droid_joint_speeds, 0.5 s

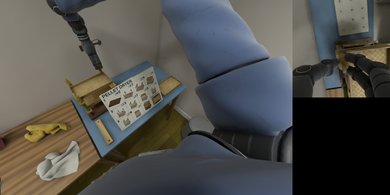R joints 116 2 -119 78 -72 34 -29, 830 105 1048, -5 -4 -100, -98 -21 6, 8, tips 0 -15 176, 15 16 177, -15 14 177. Torso joints 674. Base. Camera 128 -27 1481, 57 -20 -80, -33 -94 0

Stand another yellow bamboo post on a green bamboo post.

[0.00, 0.00, 0.00, -0.01, -0.01, 0.00, -0.01, 1.00, 0.000, 0.000, 0.000, 0.000, 0.000, 0.000, 0.000, 0.000, 0.000, -0.001, 0.000, 0.000, 0.000]
